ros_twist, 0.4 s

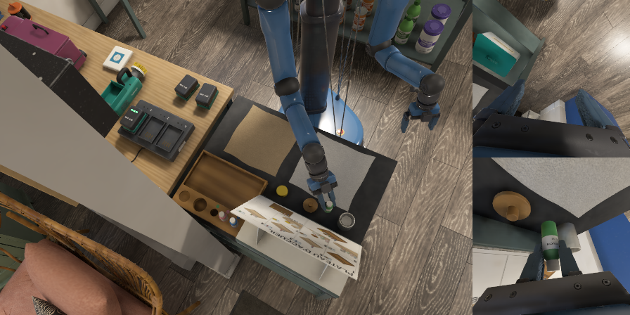R 698 -68 937, 64 21 -74, -32 95 0, 29. L 404 321 915, 26 0 -97, 0 100 0, 94. Base. Camera 1051 -235 2278, -39 -12 -91, 3 99 -14

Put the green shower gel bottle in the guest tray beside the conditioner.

right_twist: {linear: {x: -0.111, y: -0.169, z: 0.090}, angular: {x: 0.00, y: 0.00, z: 0.00}}
right_gripper: {position: 0.023}
left_twist: {linear: {x: 0.000, y: 0.000, z: 0.000}, angular: {x: 0.00, y: 0.00, z: 0.00}}
left_gripper: {position: 0.094}
cmd_vel: {linear: {x: 0.000, y: 0.000}, angular: {z: 0.000}}
